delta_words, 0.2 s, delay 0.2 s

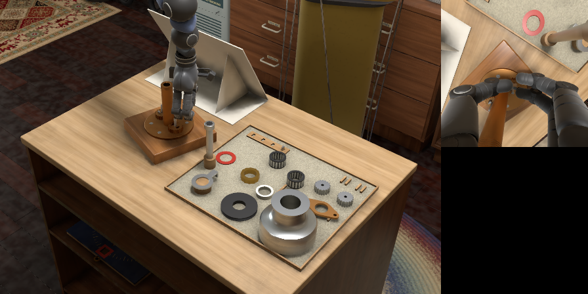R -96 1053 1491, -1 100 1, -23 1 -97, 4, tips 0 -15 159, 15 12 160, -15 13 160. Base. Camera 1175, 0 62 78, 100 0 0

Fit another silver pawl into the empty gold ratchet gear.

R left 25 down 20 away 1 cw 16 close 2t500502499i500500500m500498499 B500500500
